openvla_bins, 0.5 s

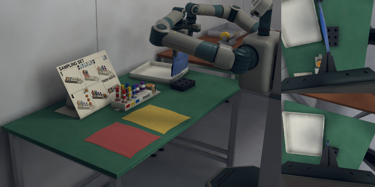R 315 -302 2623, -5 92 38, 86 23 -45, 2. L 213 -238 2456, -4 93 37, 87 22 -45, 2. Base. Camera 899, 1 -93 -36

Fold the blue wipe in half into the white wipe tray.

102 104 198 136 118 138 0 106 105 196 135 119 137 0 128 128 128
